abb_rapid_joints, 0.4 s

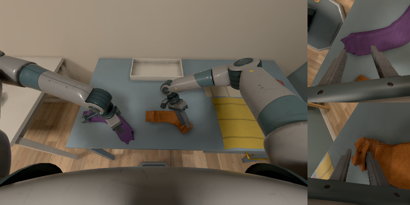R joints 72 18 -117 86 -82 95 -59, 413 -195 867, -54 -45 -71, 54 45 -71, 37. L joints 84 42 -121 140 59 -71 53, 363 191 958, 0 -1 -100, 78 63 0, 60. Torso joints 875. Base. Head 0 58. Camera 126 2 1585, 53 0 -85, 0 -100 0
T_ROB_R: MoveAbsJ [71.6,17.9,-117.5,86.0,-82.4,94.7,-58.5], vmax, fine, tool0;
T_ROB_R: g_MoveTo 36.6;
T_ROB_L: MoveAbsJ [84.4,41.8,-121.0,139.5,59.1,-71.4,53.1], vmax, fine, tool0;
T_ROB_L: g_MoveTo 59.6;
Set_torso [874.6];
Set_base [0.0,0.0,0.0];
Set_head [0.0,58.0];

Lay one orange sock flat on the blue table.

T_ROB_R: MoveAbsJ [75.8,28.2,-116.4,105.4,-93.6,82.5,-49.5], vmax, fine, tool0;
T_ROB_R: g_MoveTo 44.0;
T_ROB_L: MoveAbsJ [84.5,41.8,-121.0,139.6,59.3,-71.4,53.1], vmax, fine, tool0;
Set_torso [873.8];
Set_base [0.1,-0.1,0.0];
Set_head [0.1,57.9];
